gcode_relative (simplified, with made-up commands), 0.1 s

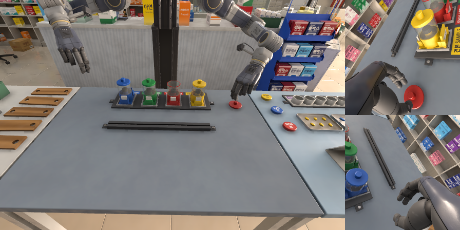R 390 -301 183, 0 1 -100, 82 58 0, 26, tips 14 27 124, 24 67 125, 6 67 125, -10 39 64, -22 40 58. L 374 337 58, 0 0 -100, -70 72 0, 34, tips 15 -23 124, 23 -71 125, 7 -71 125, -10 -40 66, -21 -39 60. Base. Camera 982 36 445, -77 1 -64, 0 100 2

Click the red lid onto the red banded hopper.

T1 G91 G1 X5.6 Y-19.2 Z4.8 A0.1 B0.0 C-3.3 S25.7
T2 G91 G1 X0.0 Y0.0 Z0.0 A0.0 B0.0 C0.0 S34.3
